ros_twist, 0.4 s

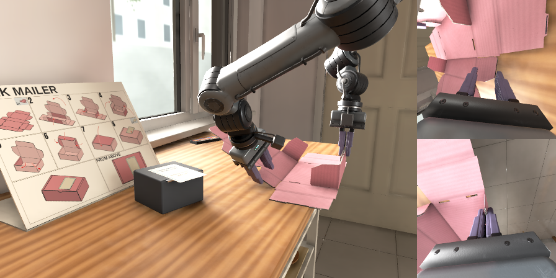R 259 -70 799, 0 17 -99, -100 -4 -1, 8. L 423 188 780, -13 -62 -77, 30 72 -63, 40. Base. Camera 135 974 1034, 49 -85 -20, -87 -50 0

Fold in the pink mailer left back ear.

right_twist: {linear: {x: 0.000, y: 0.000, z: 0.000}, angular: {x: 0.00, y: 0.00, z: 0.00}}
right_gripper: {position: 0.000}
left_twist: {linear: {x: -0.055, y: -0.076, z: 0.076}, angular: {x: 0.00, y: 0.00, z: 0.00}}
left_gripper: {position: 0.040}
cmd_vel: {linear: {x: 0.000, y: 0.000}, angular: {z: 0.000}}
